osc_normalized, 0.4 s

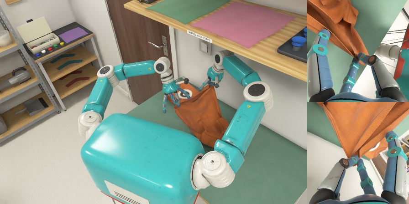R 599 -71 1038, 17 34 -92, 39 84 38, 0, tips 0 -7 126, 75 0 122, 0 5 127, -76 0 122. L 398 35 1029, -22 -39 -89, -44 -78 45, 0, tips 0 9 126, 75 0 121, 0 -4 127, -75 0 122. Base. Camera -388 -381 1895, 60 42 -68, 46 -88 -14

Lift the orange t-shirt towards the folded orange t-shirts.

[0.099, 0.224, -0.188, 0.143, -0.076, -0.168, 1.00, 0.000, 0.000, 0.000, 0.000, 0.000, 0.000, 0.000, 0.000, 0.000, 0.000, 0.000, 0.000, 0.107, 0.227, -0.232, -0.044, 0.017, -0.060, 1.00, 0.000, 0.000, 0.000, 0.000, 0.000, 0.000, 0.000, 0.000, 0.000, 0.000, 0.000, 0.000, 0.000, 0.000, 0.000]
